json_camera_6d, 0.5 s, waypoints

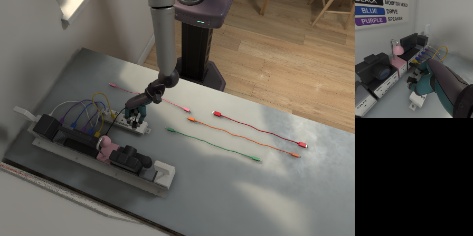R -169 21 979, -12 83 54, -99 -12 -3, 5, tips 17 33 124, 17 62 125, 7 45 62, -10 43 56, -22 42 50. Base. Camera 1797, -1 -43 -90
{"arm": {"position": [-0.169, 0.021, 0.979], "rotation": [-0.035, 0.538, -0.842, -0.992, -0.119, -0.034], "gripper": 0.005, "thumb": [0.017, 0.033, 0.124], "index": [0.017, 0.062, 0.125], "middle": [0.007, 0.045, 0.062], "ring": [-0.010, 0.043, 0.056], "little": [-0.022, 0.042, 0.050]}, "base": [0.000, 0.000, 0.000]}

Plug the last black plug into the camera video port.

{"arm": {"position": [-0.192, 0.089, 1.005], "rotation": [-0.319, 0.492, -0.810, -0.930, -0.328, 0.167], "gripper": 0.000, "thumb": [0.020, 0.060, 0.113], "index": [0.020, 0.035, 0.113], "middle": [0.007, 0.045, 0.062], "ring": [-0.010, 0.043, 0.056], "little": [-0.021, 0.041, 0.051]}, "base": [0.000, 0.000, 0.000]}
